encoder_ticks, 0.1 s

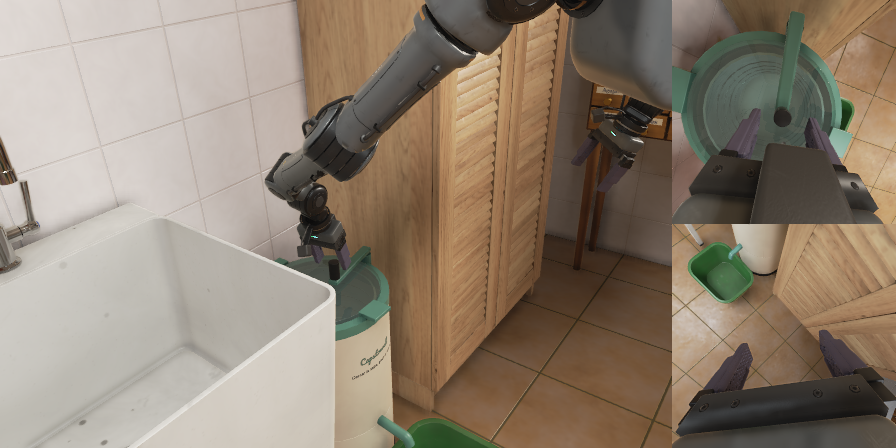R joints 78 46 -121 91 -25 1 -147, 507 -200 787, 21 41 -89, 96 11 28, 94. L joints 27 36 -27 41 -52 -17 14, 513 432 652, 26 -22 -94, -64 -77 0, 65. Torso joints 447. Base. Camera -608 546 1333, 88 -10 -46, -15 -99 -8
2938,2566,675,3083,1765,2054,375,94,2355,2459,1740,2517,1458,1851,2204,65,447,0,0,2048

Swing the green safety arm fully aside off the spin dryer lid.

2938,2566,675,3082,1766,2055,375,94,2426,2400,1703,2346,1498,1897,2122,28,447,0,0,2048
